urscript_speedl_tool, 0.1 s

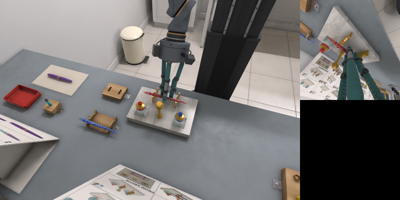R 29 509 399, -17 87 -47, 31 50 81, 23. Camera 571, -5 80 60, 100 6 0

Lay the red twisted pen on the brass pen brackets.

speedl(in_tool([0.000, 0.000, 0.000, 0.00, 0.00, 0.00]), a=5)
rq_move(201)
